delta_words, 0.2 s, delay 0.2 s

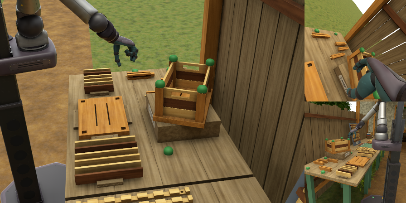R -113 661 1478, 12 99 -5, 77 -6 64, 58, tips 15 10 124, 24 83 126, 6 82 125, -10 40 66, -21 39 60. Base. Camera 977, 0 51 86, 100 -1 0

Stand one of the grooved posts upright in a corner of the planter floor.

R right 62 down 10 away 98 tipnear 4 ccw 17 tipright 8 close 21t500520498i499490499m500490498r500501498l500500498 B500500500
